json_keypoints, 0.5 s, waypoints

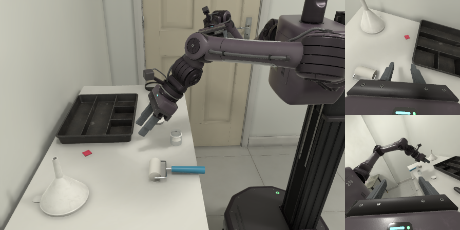R 373 -101 219, 12 99 -10, 95 -15 -27, 89. L 637 286 82, 63 9 -77, 19 -98 4, 46. Camera 575 1001 530, -3 -87 -50, -100 4 0
{"right": {"points": [358.3, -220.0, 230.8, 321.6, -93.5, 234.1, 424.9, -109.5, 204.2]}, "left": {"points": [561.6, 274.6, 175.1, 643.1, 253.8, 83.5, 630.5, 318.1, 81.1]}}

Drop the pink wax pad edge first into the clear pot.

{"right": {"points": [381.5, -105.3, 196.3, 375.6, 20.4, 177.7, 453.7, -6.5, 161.7]}, "left": {"points": [636.6, 344.3, 164.3, 708.0, 280.1, 85.2, 729.6, 341.9, 81.7]}}
